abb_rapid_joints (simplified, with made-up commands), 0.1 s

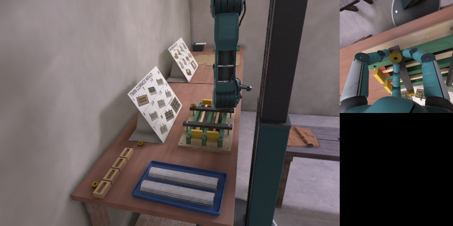R joints 82 -15 121 -33 -83 -125, 57 -248 92, 0 1 -100, 76 65 1, 34, tips 0 -26 152, 22 13 153, -21 12 152. Torso joints 829. Base. Camera 10 947 701, 28 -84 -47, -96 -27 -8
MoveAbsJ [81.6,-15.1,120.9,-33.0,-83.4,-125.3], v10, fine, tool0;
g_MoveTo 34.1;
Set_thumb [0.0,-26.3,152.0];
Set_index [22.2,12.8,152.6];
Set_middle [-20.9,12.1,151.9];
Set_torso [829.4];
Set_base [0.0,0.0,0.0];

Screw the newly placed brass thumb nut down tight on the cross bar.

MoveAbsJ [88.4,-19.1,123.8,-16.9,-68.2,-154.2], v800, fine, tool0;
g_MoveTo 38.0;
Set_thumb [0.0,-27.3,152.0];
Set_index [23.3,14.1,152.9];
Set_middle [-22.2,13.5,152.2];
Set_base [-0.2,0.0,0.0];
